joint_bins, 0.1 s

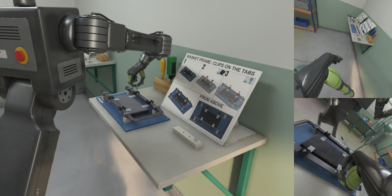R joints 77 25 -90 54 118 -93 -112, 499 -149 82, -1 0 -100, -77 64 1, 0, tips 18 35 107, 19 54 108, 6 44 65, -10 42 57, -21 41 52. L joints -36 62 83 125 81 -92 89, 333 482 367, 57 -50 -65, -45 -85 27, 96, tips 15 12 123, 21 -106 124, 4 -106 125, -13 -107 122, -28 -104 102. Torso joints 462. Base. Camera -515 -598 467, 87 33 -37, 36 -93 0

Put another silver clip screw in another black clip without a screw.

128 126 128 125 128 128 127 0 128 128 128 128 128 128 128 128 128 128 128 128 128 128 128 128 128 128 128 128 128 128 255 128 128 128 128 128 128 128 128 128 128 128 128 128 128 128 128 128 128 128
